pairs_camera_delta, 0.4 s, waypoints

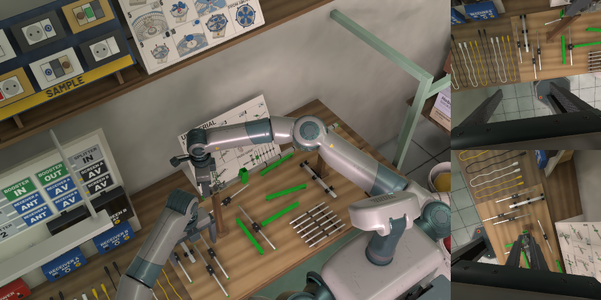R -68 143 1639, 7 64 76, -12 -75 65, 19. L -98 310 1442, 7 64 77, 85 -44 30, 128. Base. Camera 1666, -6 -64 -77

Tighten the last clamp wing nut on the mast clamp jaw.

R: position x=+1 y=-2 z=+0 rotation rx=+0.3 ry=+0.2 rz=-0.1 grip=-19 | L: position x=+0 y=+0 z=+0 rotation rx=+0.0 ry=+0.0 rz=+0.0 | base forward=+0 left=+0 turn_left=+0.0
